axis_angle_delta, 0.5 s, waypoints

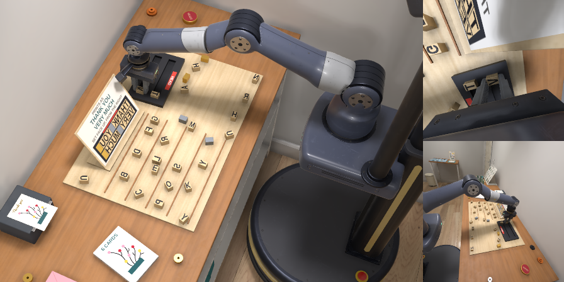R 717 82 38, 1 0 -100, 100 5 1, 24. Base. Camera 114 1168 1617, 17 -52 -84, -93 -37 4

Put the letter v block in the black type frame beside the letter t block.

position: 0.0 0.0 -0.2; rotation: 0.39 0.87 -0.31 0.1; gripper: 3.9
base: 0.0 0.0 0.0
